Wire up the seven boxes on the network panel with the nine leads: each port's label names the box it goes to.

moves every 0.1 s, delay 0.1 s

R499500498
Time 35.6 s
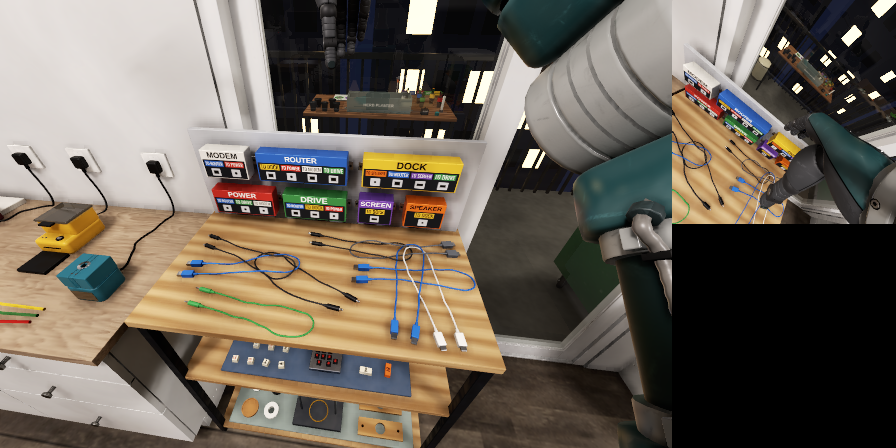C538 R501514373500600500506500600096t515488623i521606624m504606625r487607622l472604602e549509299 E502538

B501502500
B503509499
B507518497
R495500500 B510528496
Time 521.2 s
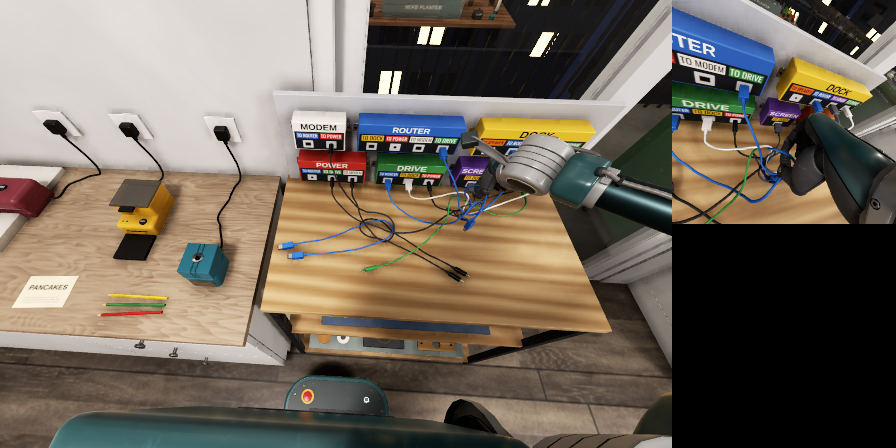C557 R582624351488599507557501582000t516542607i519551608m507545563r490543556l478542551e619556260 E503557

hold
hold
hold
hold
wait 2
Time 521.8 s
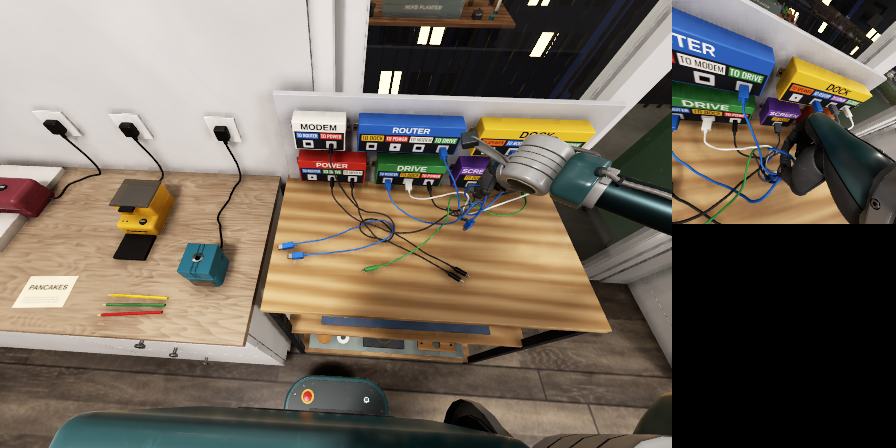C557 R582624351488599507557501582000t516542607i519551608m507545563r490543556l478542551e619556260 E503557

hold
hold
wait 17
R505495498
R511490498
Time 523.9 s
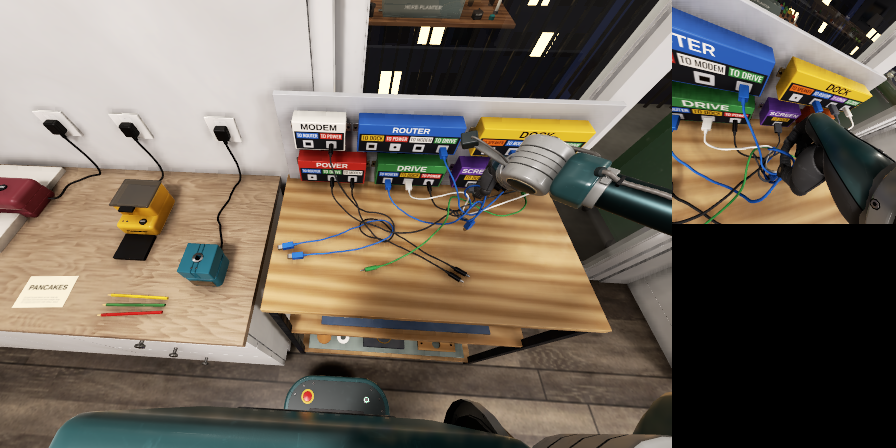C557 R582624351489599507557501582000t516542607i519551608m507545563r490543556l478542551e619556260 E503557

R514486498
R513483498501499500500
R511481498
R508480498
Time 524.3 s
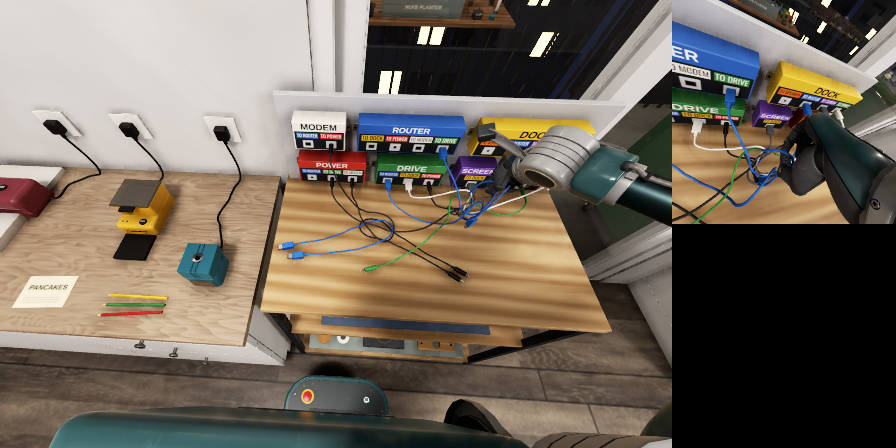C557 R588618351488599508556500583000t516542607i519551608m507545563r490543556l478542551e621554255 E503557

R506479498
R504478499e502493495
R502480499e502494496
R501485498e501497497
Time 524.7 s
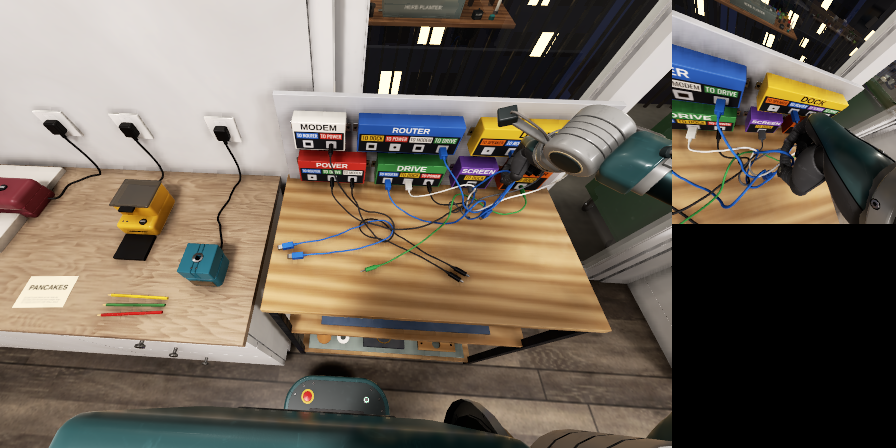C557 R591611351488599508556500583000t516542607i519551608m507545563r490543556l478542551e621553253 E503557

R500489498e500499498
R500492499e499499499
R499495499e499498499
R499497499
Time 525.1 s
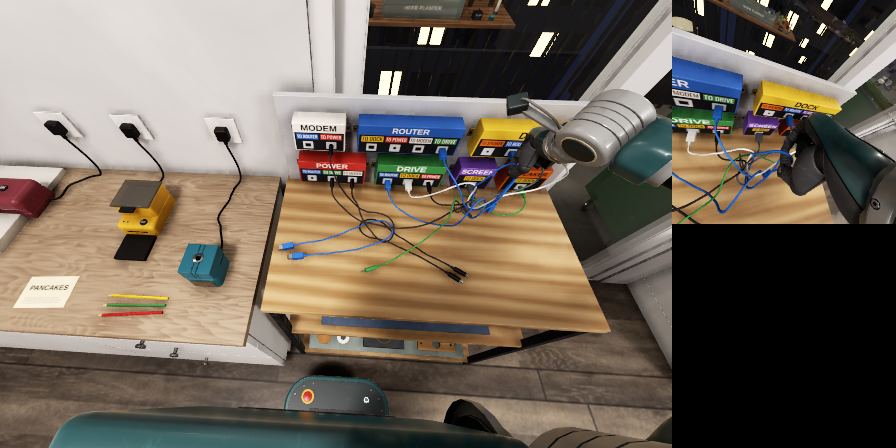C557 R591606350488599508556500583000t516542607i519551608m507545563r490543556l478542551e622552252 E503557

hold
hold
hold
hold
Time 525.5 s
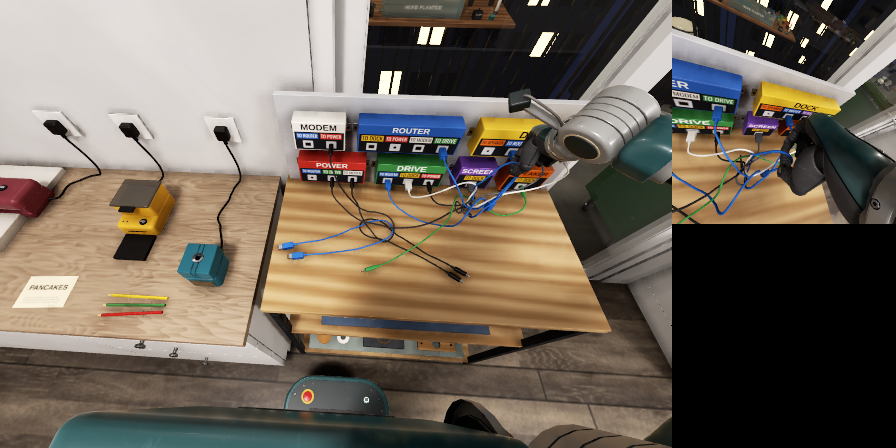C557 R591605350488599508556500583000t516542607i519551608m507545563r490543556l478542551e622551252 E503557

hold
hold
hold
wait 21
R496492501
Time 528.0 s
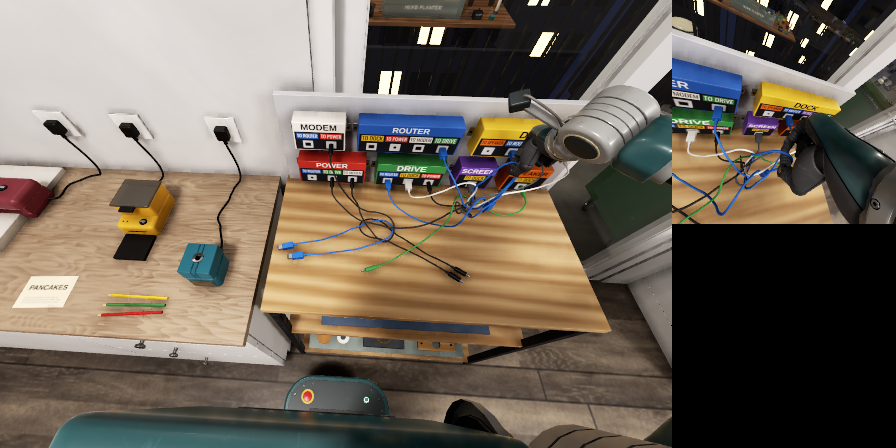C557 R591605350488599508556500583000t516542607i519551608m507545563r490543556l478542551e622551252 E503557

R493484503
R491480505
R491479504
R492481504
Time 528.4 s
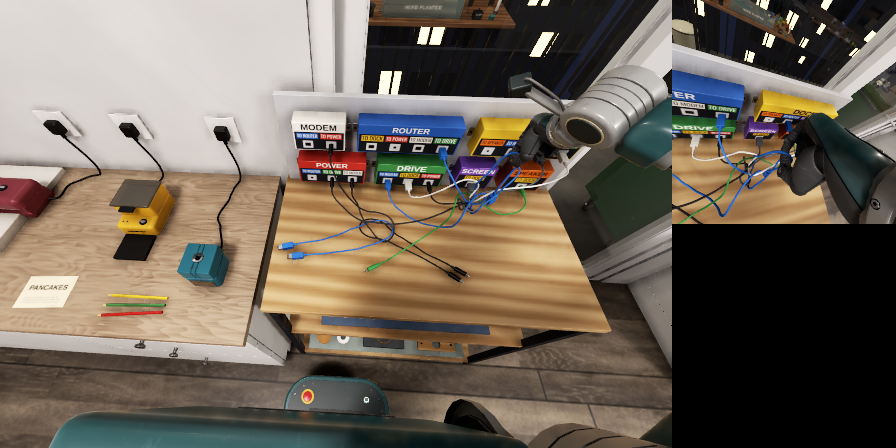C557 R589598352488599508556500583000t516542607i519551608m507545563r490543556l478542551e621550255 E503557

R494484503
R495489501500501500500
R496491500
R497494500
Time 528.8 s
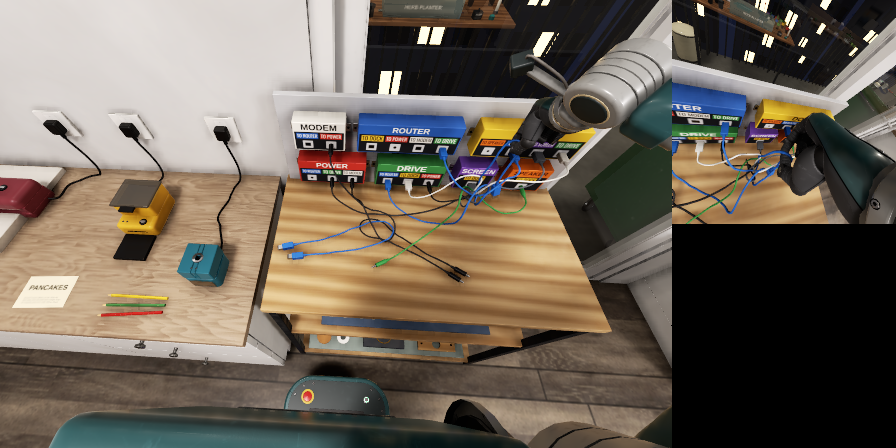C557 R587593354488599508557500582000t516542607i519551608m507545563r490543556l478542551e620548257 E503557

hold
hold
hold
R498499491
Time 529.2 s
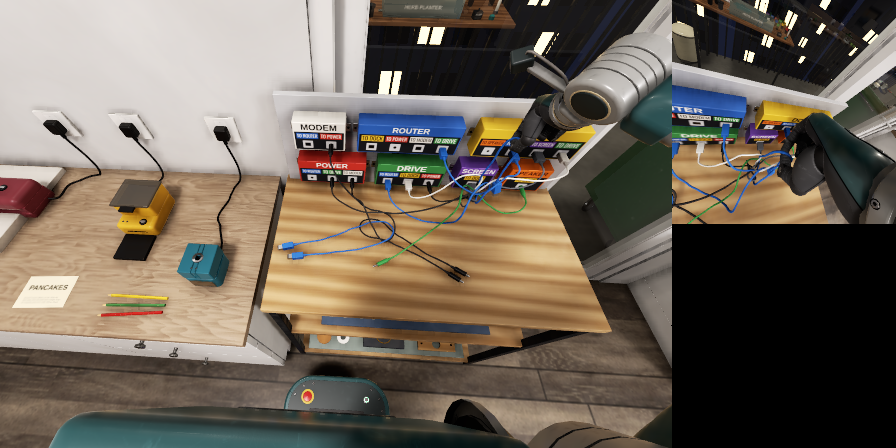C557 R587593354488599508557500582000t516542607i519551608m507545563r490543556l478542551e620548257 E503557

R497499483
R496500478
R496500477
R496500477500499500500
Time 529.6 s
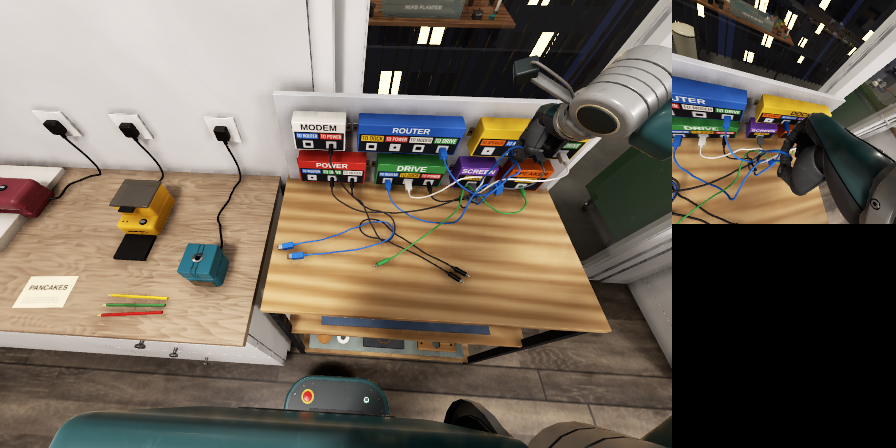C557 R586593346488599508557500582000t516542607i519551608m507545563r490543556l478542551e622549251 E503557

R496500478
R496500480
R496499483
R497499488
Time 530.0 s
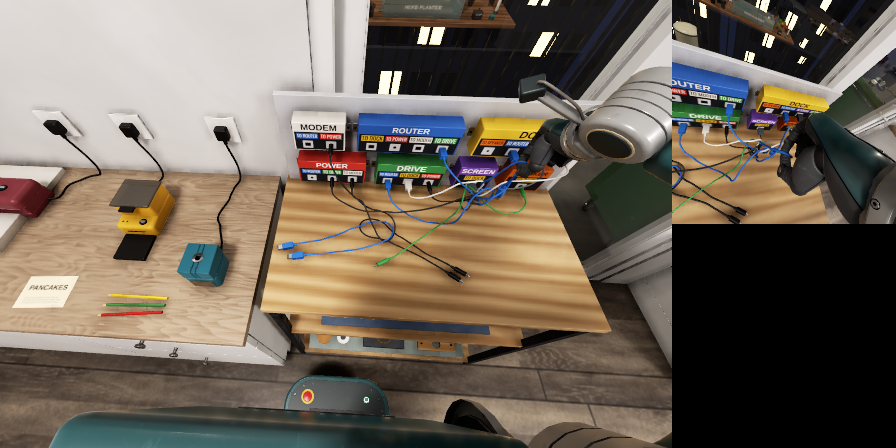C557 R584594339488599508556500583000t516542607i519551608m507545563r490543556l478542551e623550245 E503557

R498499493
R498499496
hold
R499498498
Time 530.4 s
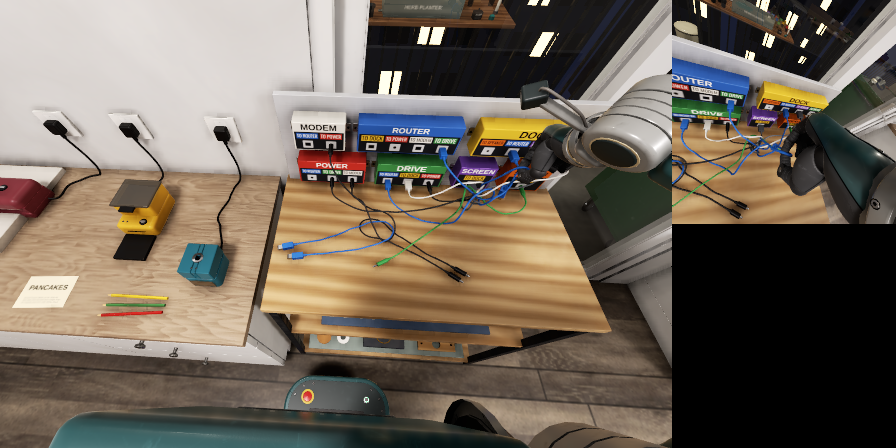C557 R584594336488599508556500583000t516542607i519551608m507545563r490543556l478542551e623551243 E503557

R499498498
R499498498500500499500
hold
hold
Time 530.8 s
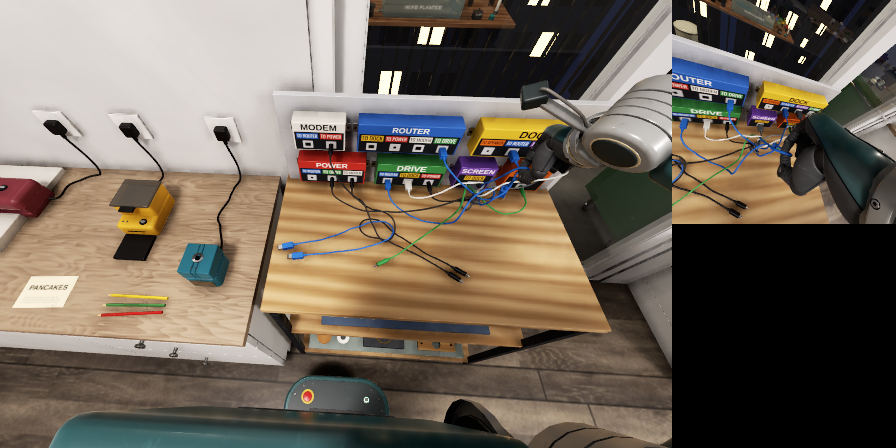C557 R584594336489599508556500583000t516542607i519551608m507545563r490543556l478542551e623551243 E503557

R496492497
R494486495
R492484494500500500500
R493485494
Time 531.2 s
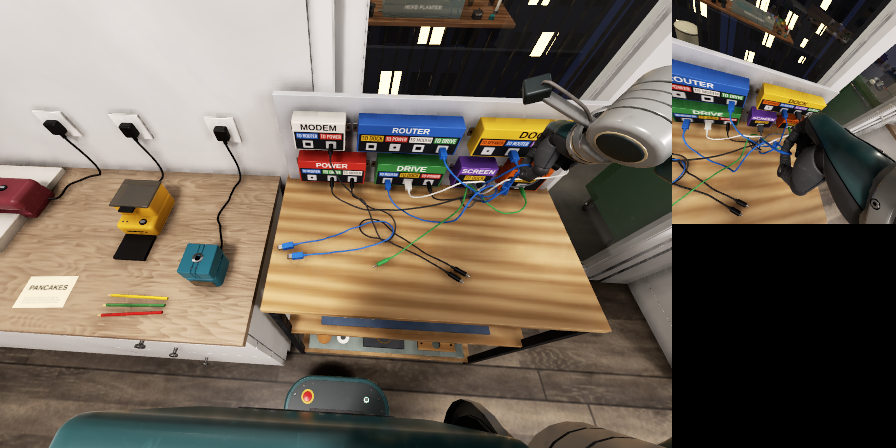C557 R583591335489599508556500583000t516542607i519551608m507545563r490543556l478542551e623550243 E503557

R494487495
R496491495
R497494496
R498496498
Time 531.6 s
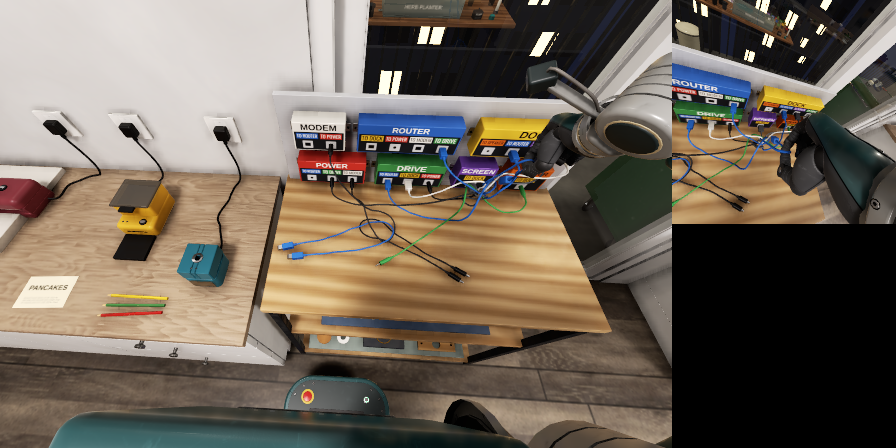C557 R581587334489599508556500583000t516542607i519551608m507545563r490543556l478542551e623550243 E503557

hold
hold
hold
R490499500500502500500
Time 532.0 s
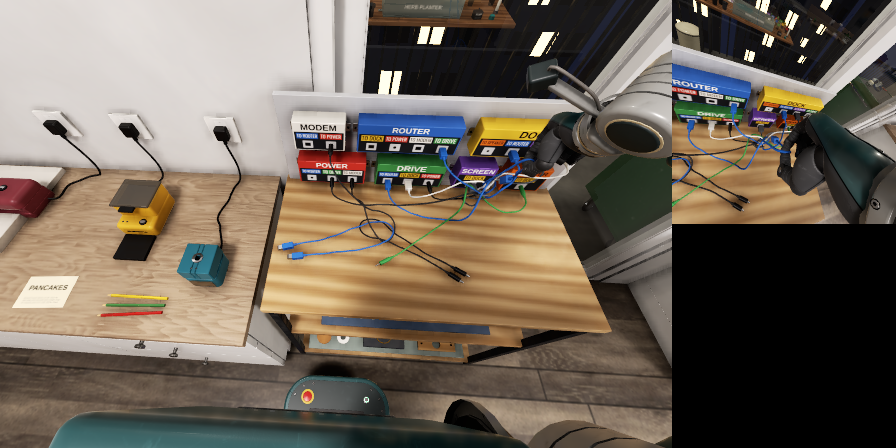C557 R581587334489599508556500583000t516542607i519551608m507545563r490543556l478542551e623549244 E503557

R481502501500505501500
R473505502501508501500e494495525
R469508502501511500500e492494532
R468511500501512500500e489494535
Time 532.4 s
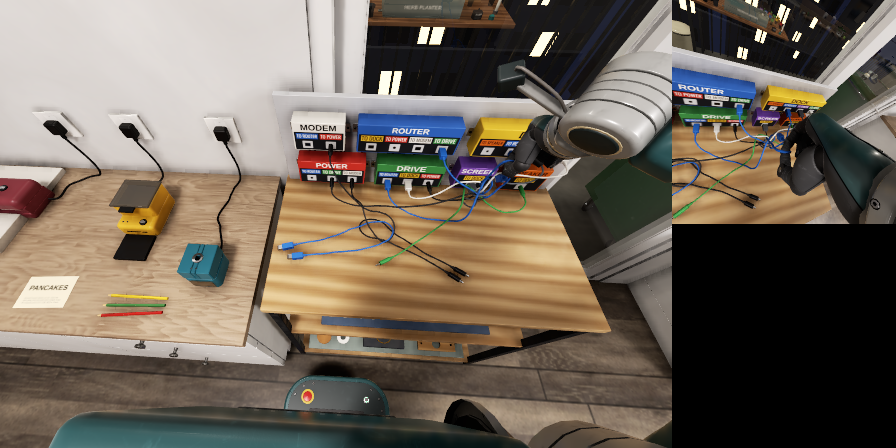C557 R573589335488599509564500577000t516542607i519551608m507545563r490543556l478542551e621549251 E503557

R469514498501512500500
R471516495501512500500
R473520493500512500500
R477523491500512500500
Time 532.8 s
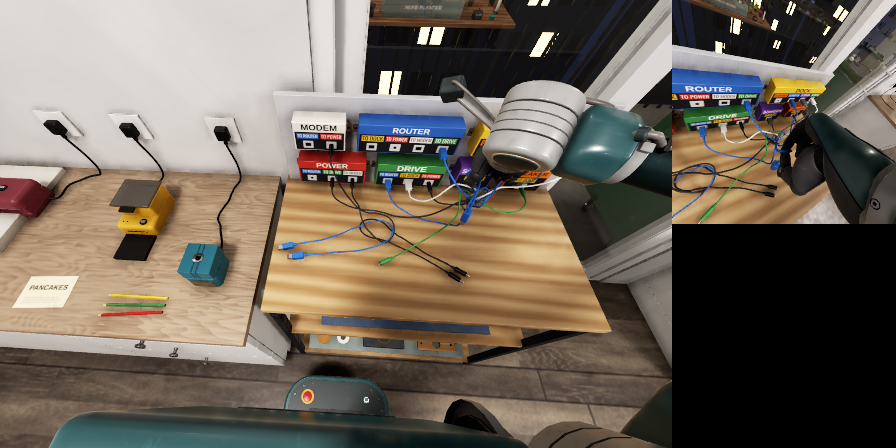C557 R559597334490599512578500563000t516542607i519551608m507545563r490543556l478542551e615548270 E503557

R482525488501511500500
R488525483501511500500
R494525480501512501500e494511509
R500523479500512501500e497510503
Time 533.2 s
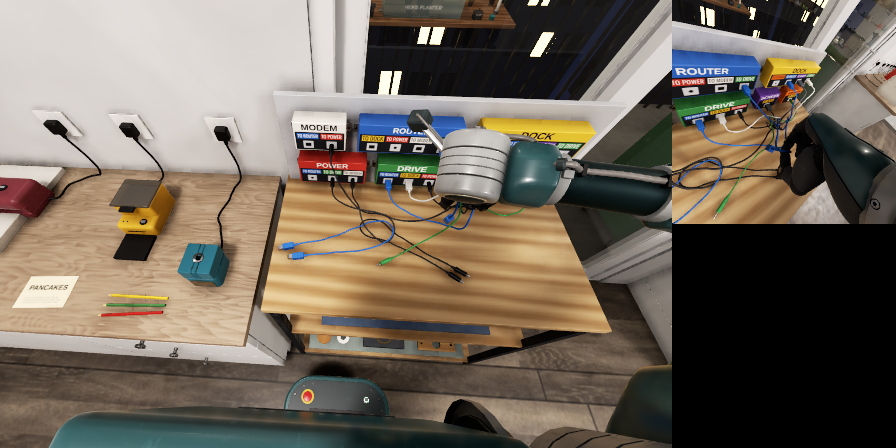C557 R554608328492598515588500548000t516542607i519551608m507545563r490543556l478542551e611552278 E503557

R505520480500510500500e502508497
R507515483500508500500
R506510487500505500500
R505506491500503500500
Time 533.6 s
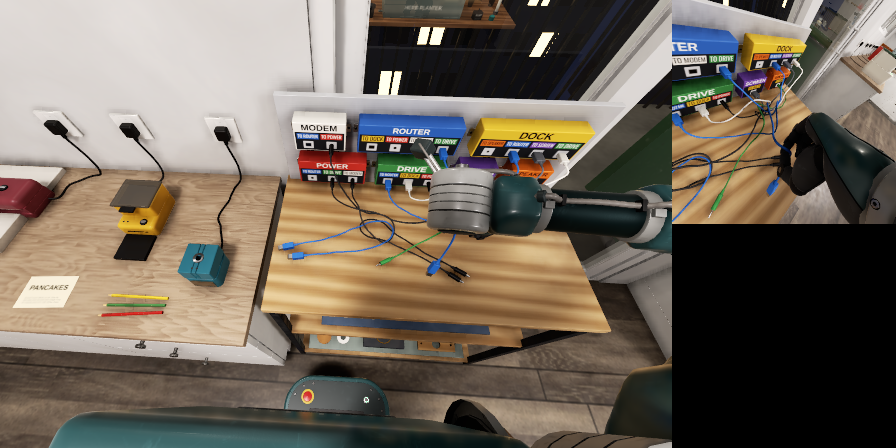C557 R557615321493598516593500537000t516542607i519551608m507545563r490543556l478542551e612555277 E503557

R503503495
R501501497
hold
R499500499
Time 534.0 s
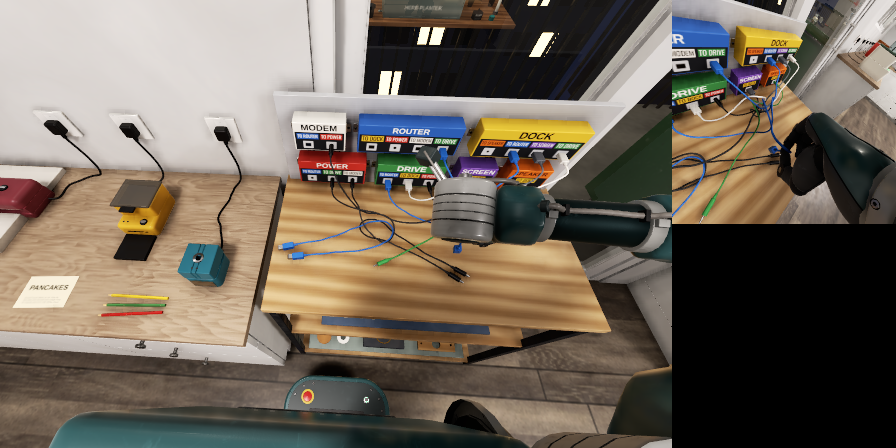C557 R558616320493598517593500536000t516542607i519551608m507545563r490543556l478542551e613556275 E503557

hold
hold
hold
hold
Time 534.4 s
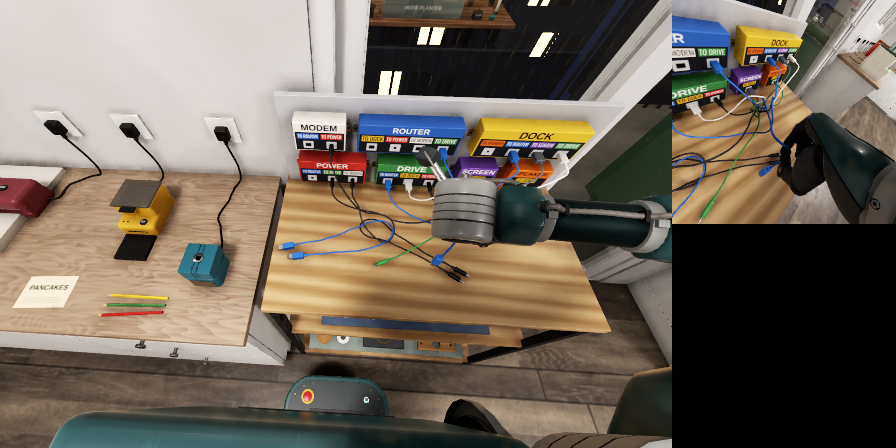C557 R558617320493598517593500536000t516542607i519551608m507545563r490543556l478542551e613556275 E503557

hold
hold
hold
hold
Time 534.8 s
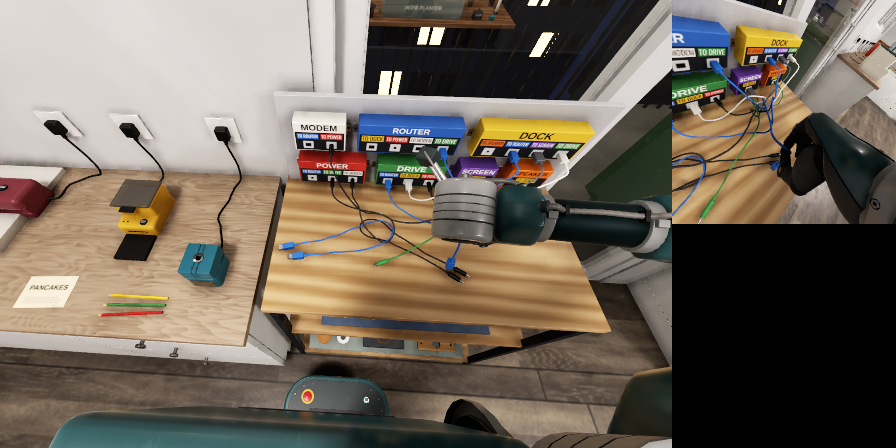C557 R558617320493598517593500536000t516542607i519551608m507545563r490543556l478542551e613556275 E503557

hold
hold
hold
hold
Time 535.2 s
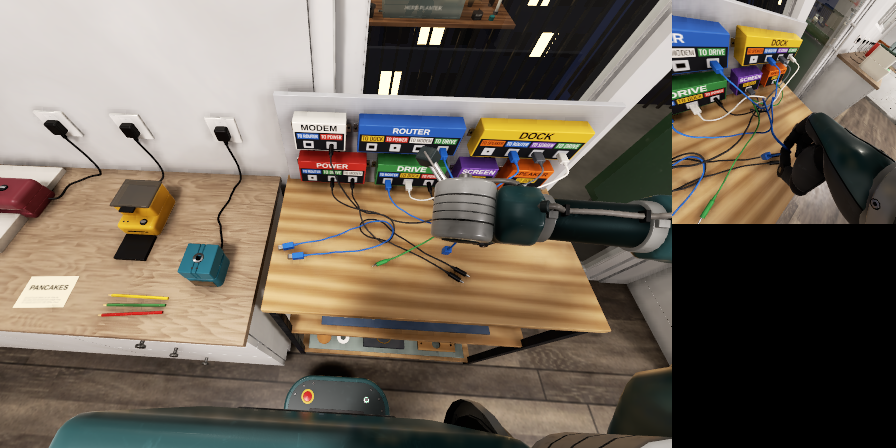C557 R558617320493598517593500536000t516542607i519551608m507545563r490543556l478542551e613556275 E503557

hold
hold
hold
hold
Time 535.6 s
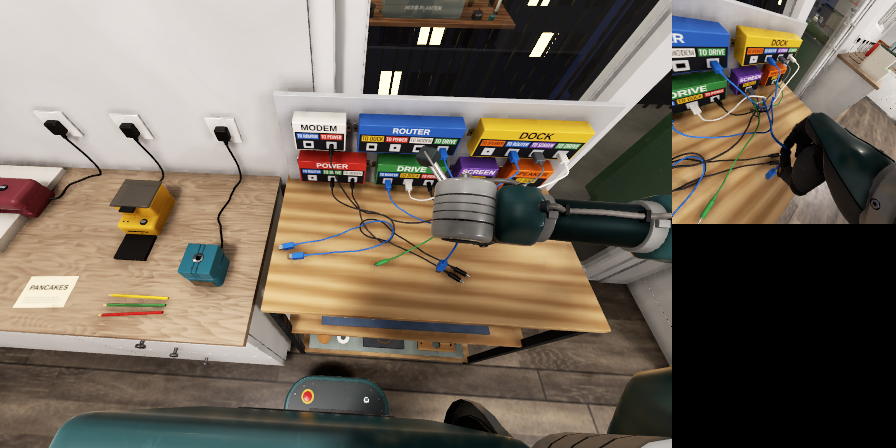C557 R558617320493598517593500536000t516542607i519551608m507545563r490543556l478542551e613556275 E503557

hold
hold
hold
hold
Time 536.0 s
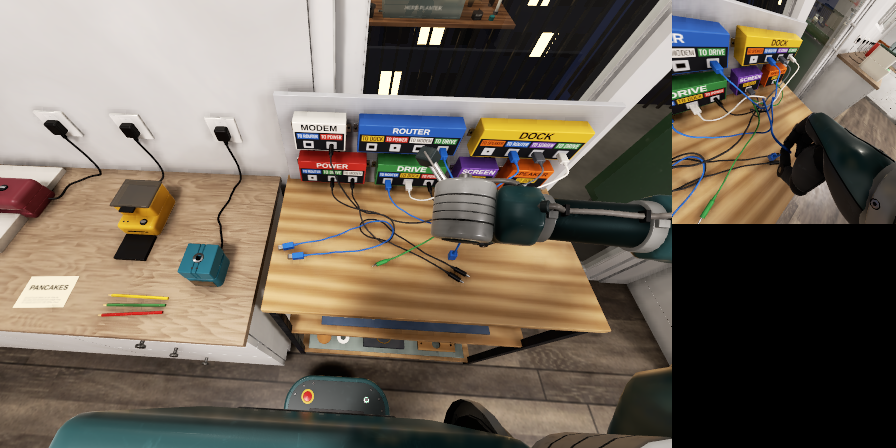C557 R558617320493598517593500536000t516542607i519551608m507545563r490543556l478542551e613556275 E503557

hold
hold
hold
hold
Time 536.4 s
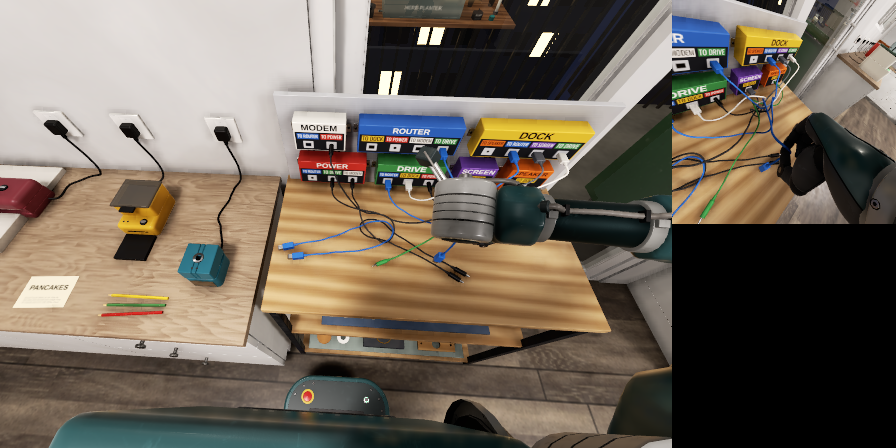C557 R558617320493598517593500536000t516542607i519551608m507545563r490543556l478542551e613556275 E503557

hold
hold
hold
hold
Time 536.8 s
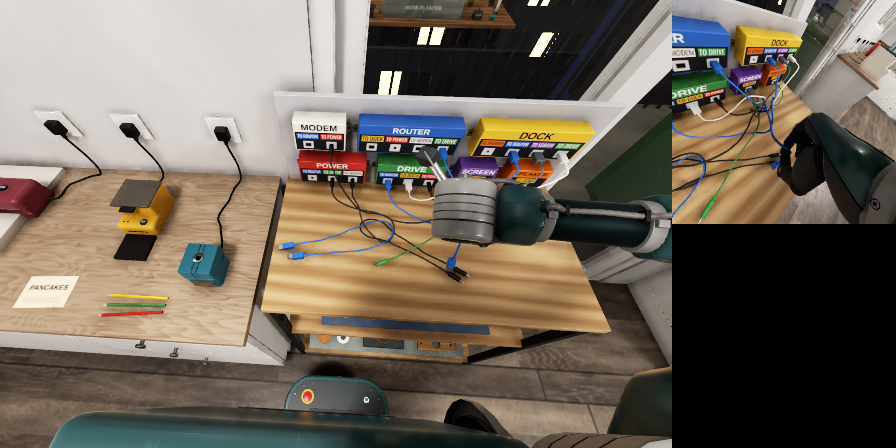C557 R558617320493598517593500536000t516542607i519551608m507545563r490543556l478542551e613556275 E503557

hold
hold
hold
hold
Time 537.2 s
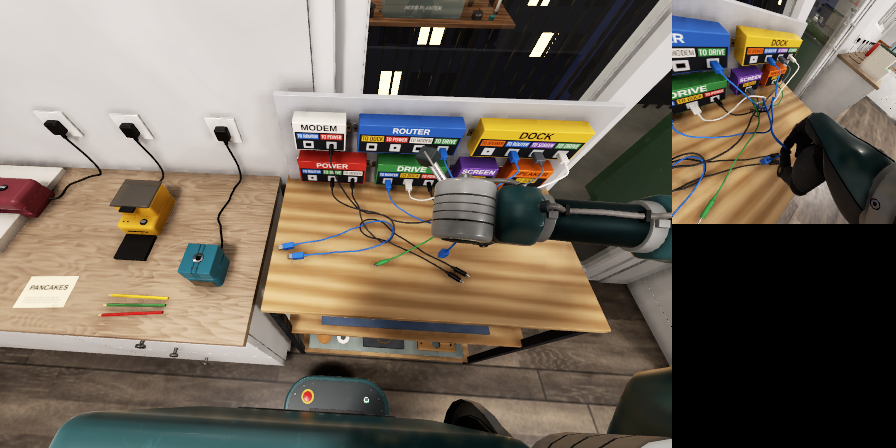C557 R558617320493598517593500536000t516542607i519551608m507545563r490543556l478542551e613556275 E503557

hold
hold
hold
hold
